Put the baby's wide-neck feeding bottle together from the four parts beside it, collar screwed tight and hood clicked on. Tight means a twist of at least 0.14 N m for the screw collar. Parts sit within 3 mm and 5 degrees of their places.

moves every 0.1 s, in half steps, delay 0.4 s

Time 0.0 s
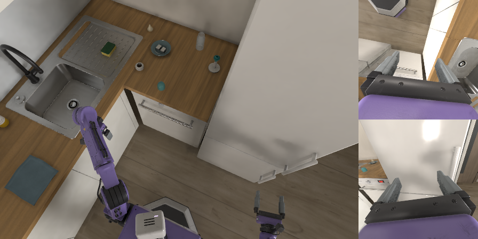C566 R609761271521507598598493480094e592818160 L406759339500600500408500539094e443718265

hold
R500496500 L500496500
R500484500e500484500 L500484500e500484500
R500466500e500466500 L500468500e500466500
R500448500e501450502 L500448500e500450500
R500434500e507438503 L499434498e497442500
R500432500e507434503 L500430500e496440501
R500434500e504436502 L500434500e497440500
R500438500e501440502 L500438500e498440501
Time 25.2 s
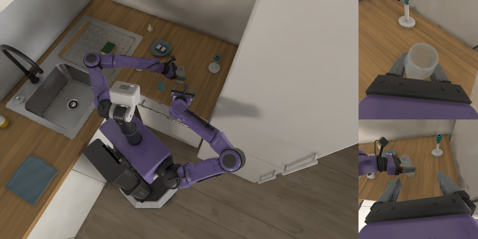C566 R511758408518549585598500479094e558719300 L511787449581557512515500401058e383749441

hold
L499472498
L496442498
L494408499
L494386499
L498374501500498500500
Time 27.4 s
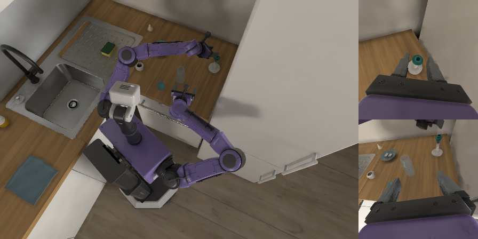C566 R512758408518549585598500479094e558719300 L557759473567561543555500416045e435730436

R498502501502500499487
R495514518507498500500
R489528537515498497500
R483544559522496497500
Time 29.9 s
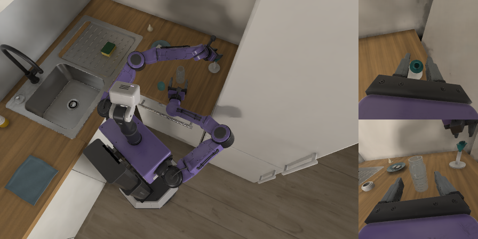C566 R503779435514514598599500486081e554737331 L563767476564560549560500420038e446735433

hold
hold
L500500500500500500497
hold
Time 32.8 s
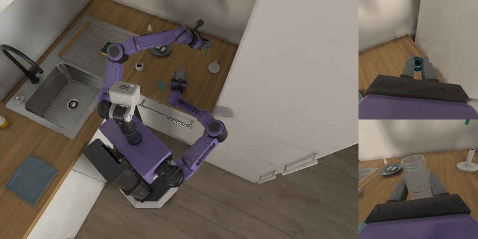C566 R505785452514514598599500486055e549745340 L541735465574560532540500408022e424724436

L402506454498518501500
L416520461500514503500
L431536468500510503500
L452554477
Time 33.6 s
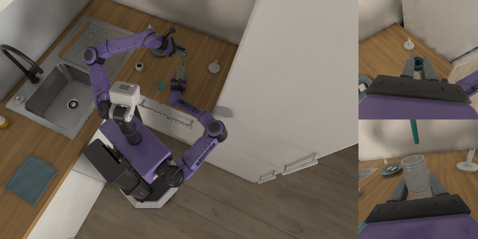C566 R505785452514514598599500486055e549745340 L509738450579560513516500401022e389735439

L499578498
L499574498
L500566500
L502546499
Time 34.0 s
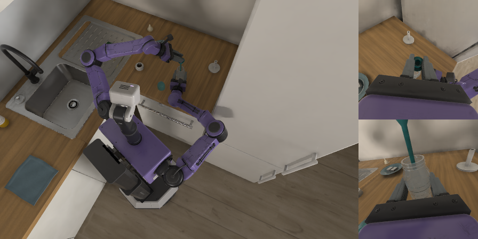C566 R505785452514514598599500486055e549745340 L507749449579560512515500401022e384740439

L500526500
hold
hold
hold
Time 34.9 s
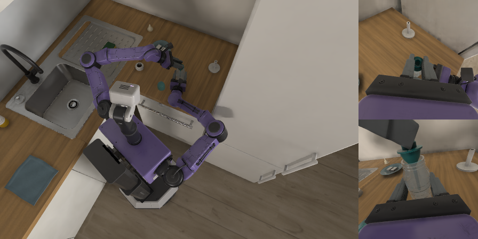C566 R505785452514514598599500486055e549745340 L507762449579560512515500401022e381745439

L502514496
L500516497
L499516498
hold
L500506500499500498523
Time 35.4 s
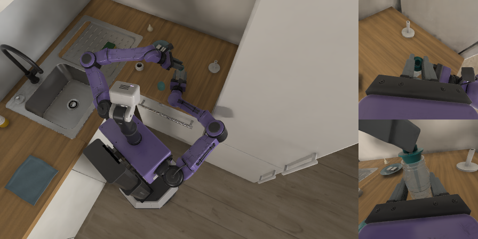C566 R505785452514514598599500486055e549745340 L507763449579560512515500401022e381745439

hold
hold
hold
hold
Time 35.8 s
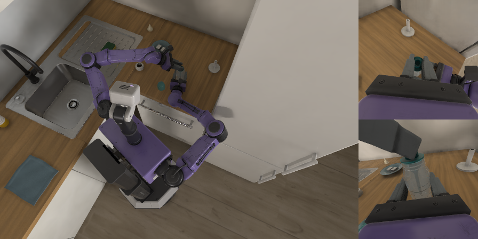C566 R505785452514514598599500486055e549745340 L507766449579560512515500401022e380746439

hold
L494472499
L488448504501500502511
L473432531503492500500
L459438563501482502500
L445456599500470500500
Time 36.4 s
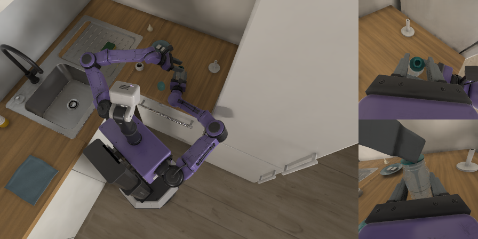C566 R505785452514514598599500486055e549745340 L507766449579560511515499401045e380746439

L438476621500464500500
L435490634500460500500
L434498639500458500500
L432504640500458500500
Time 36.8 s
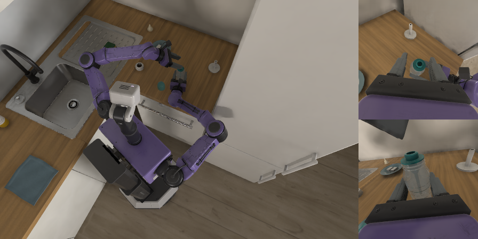C566 R505785452514514598599500486055e549745340 L503758452579560515518500402056e379745438

L432508640500458500500
L432516640501458502500
L431522639501458502500
L433530638501458502500
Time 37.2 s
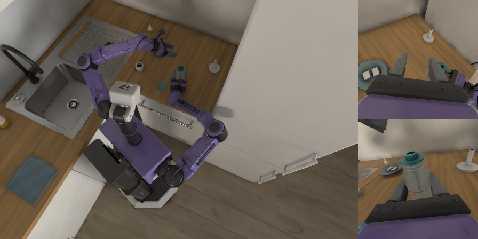C566 R505785452514514598599500486055e549745340 L494755472574560529537500407056e375747437

L433536635500458500500
L434542632500458500500
L434548632500460500500
L434554629501460502500
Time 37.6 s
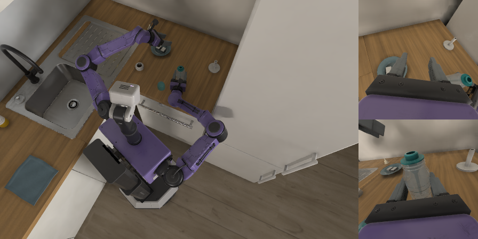C566 R505785452514514598599500486055e549745340 L484756494566560545556500417056e374748436

L435558626503462500500
L435562624503462500500e533506519
L435562624503462500500e538506520
L435564624501460502500e550506523
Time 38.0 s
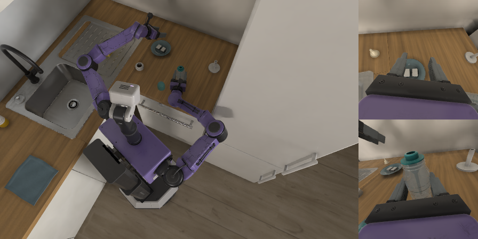C566 R505785452514514598599500486055e549745340 L473763514555561558573499432056e376748437

L437562622500462500500
L441560617500462500500
L444556608502466499500
L454548591503472500500
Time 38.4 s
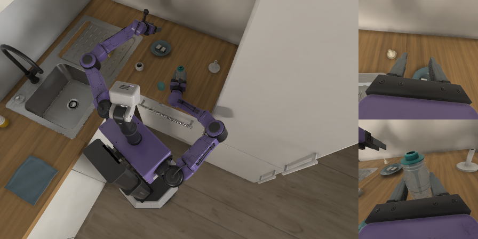C566 R505785452514514598599500486055e549745340 L463772534542561568585500448056e380749439

L463536570503478500500
L478522545503486500500
hold
hold
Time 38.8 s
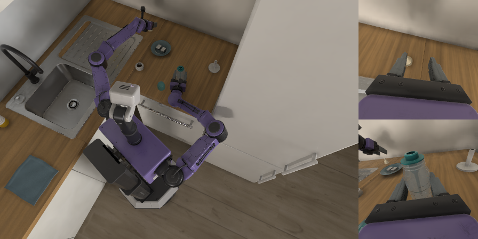C566 R505785452514514598599500486055e549745340 L454781553528561574594499466056e390749443

hold
hold
hold
hold
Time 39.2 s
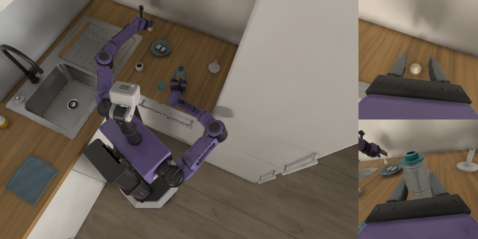C566 R505785452514514598599500486055e549745340 L449786562520561577597500475056e397751445

L501512494
L503524490
L502534489
L501538492
L501538494
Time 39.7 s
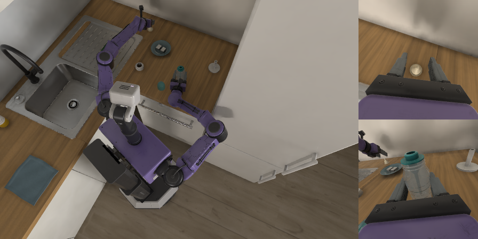C566 R505785452514514598599500486055e549745340 L449786562520560577597500475056e398751445

L500538497
L499536498
L499534498
L499524498
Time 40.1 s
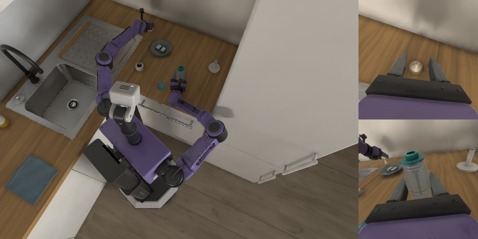C566 R505785452514514598599500486055e549745340 L449791560520560577597500475056e396752445

hold
hold
hold
hold
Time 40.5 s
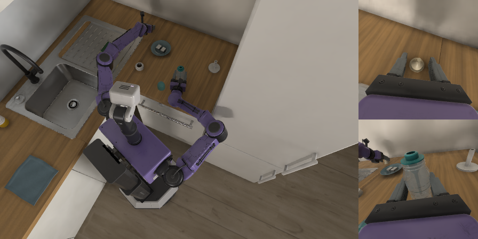C566 R505785452514514598599500486055e549745340 L449797560520560577597500475056e396754445

L500500500500500500472
hold
hold
hold
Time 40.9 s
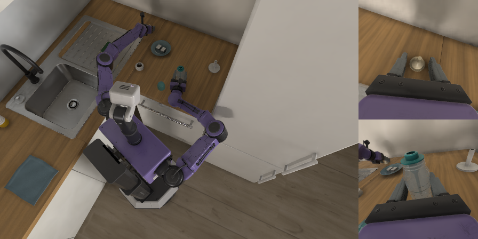C566 R505785452514514598599500486055e549745340 L449798560520560577597500475056e396755446

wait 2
L510474486500506500500
L518446470500512500500
L530416449500520500500
L539400431500528500500
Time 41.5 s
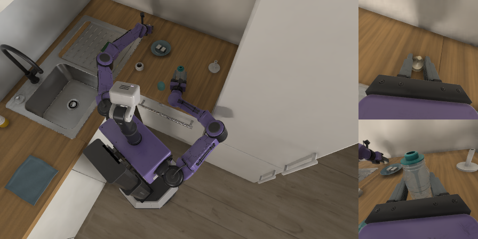C566 R505785452514514598599500486055e549745340 L449798560520560577597500475030e396755446

L550398411500534500500
L557404397500538500500
L565418384498540501500
L569432376498540501500
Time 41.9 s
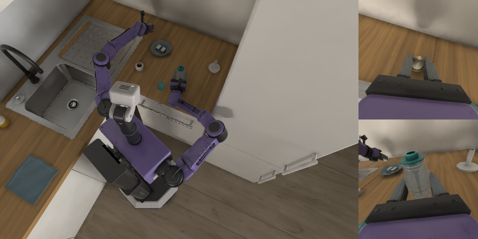C566 R505785452514514598599500486055e549745340 L452790556525560576595500469030e393752444

L573446368498540501500
L574456362500542500500
L575464360500542500500
L574466358499542498500
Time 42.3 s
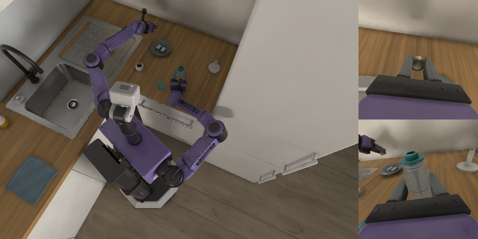C566 R505785452514514598599500486055e549745340 L461775540539560570587500451030e383749441

L574468358499542498500
L574470358498542501500
L574470358498542501500
L574470358498542501500
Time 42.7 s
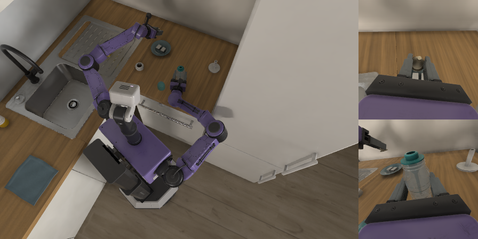C566 R505785452514514598599500486055e549745340 L472769519553560560575501434030e376750438

L574468358500542500500
L574468358499542498500
L571472360497540500500
L568476364497538500500
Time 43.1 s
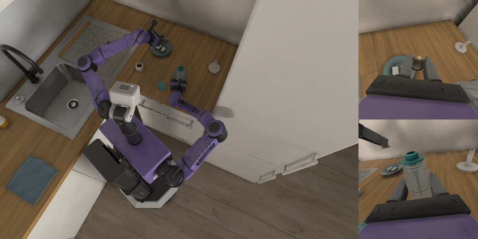C566 R505785452514514598599500486055e549745340 L483764497564560547559500419030e374750436

L562482373498536501500e525486512
L558490381500534500500e525488512
L553496392500532500500
L547502403500528500500
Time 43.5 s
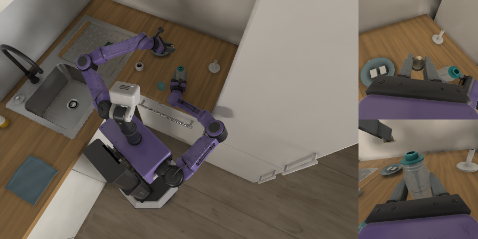C566 R505785452514514598599500486055e549745340 L494759476573560532540500408030e375748437

L536518423500522500500
L524532447499516498500
L513530469
L505520487
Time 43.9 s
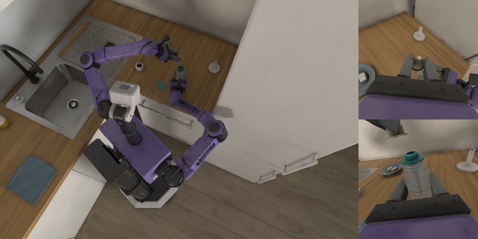C566 R505785452514514598599500486055e549745340 L503757458577560519523500403030e379745438

hold
hold
hold
hold
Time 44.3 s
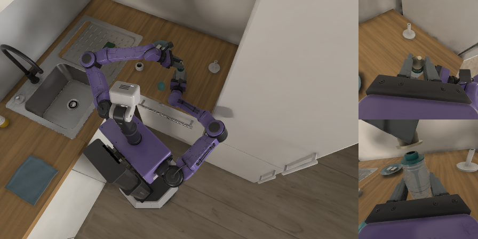C566 R505785452514514598599500486055e549745340 L507761450579560512515500401030e381745439

L500502500
L499506498
L499510498
L498514497
L499516498
L499516498
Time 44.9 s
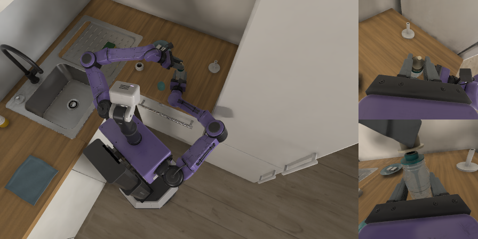C566 R505785452514514598599500486055e549745340 L507762449579560512515500401030e381745439

L500514500
L500498500500500500500
hold
hold
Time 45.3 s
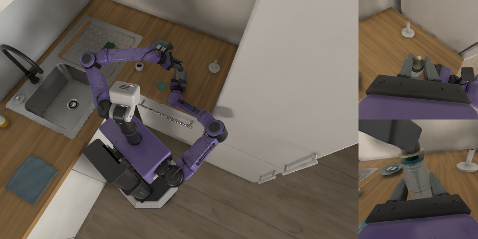C566 R505785452514514598599500486055e549745340 L507764449579560512515500401030e381746439

hold
hold
hold
hold
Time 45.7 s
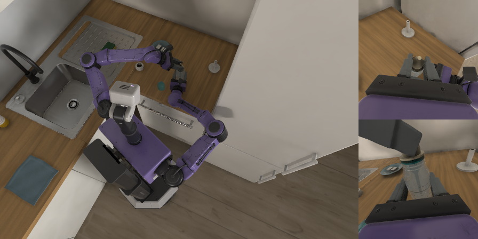C566 R505785452514514598599500486055e549745340 L507764449579560512515500401030e380746439

L500504500
L502510499
L502512499
hold
L500504500500500500526
hold
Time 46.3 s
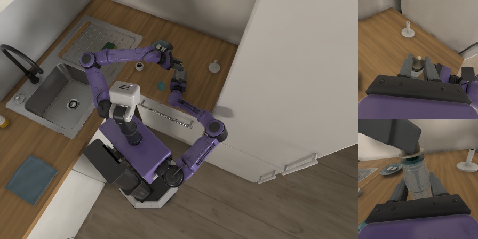C566 R505785452514514598599500486055e549745340 L507764449579560512515500401030e380746439

hold
hold
hold
hold
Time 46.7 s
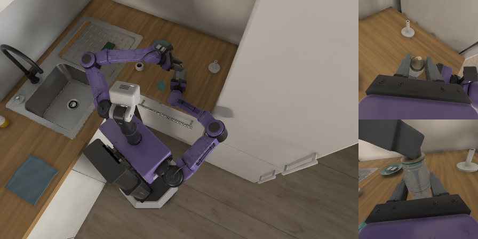C566 R505785452514514598599500486055e549745340 L507765449579560512515500401039e380746439

L497470500
L490440500500498500521
L476408504500494503500
L459398511499488506500
L434420524495476511500
L410452536494466516500
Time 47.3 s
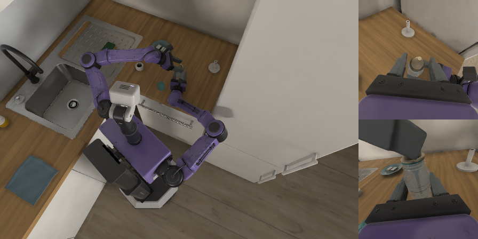C566 R505785452514514598599500486055e549745340 L507763449579560512515500401059e380746439

L395482545492456520500
L386502550491452521500
L385518552489450522500
L382534551489450522500
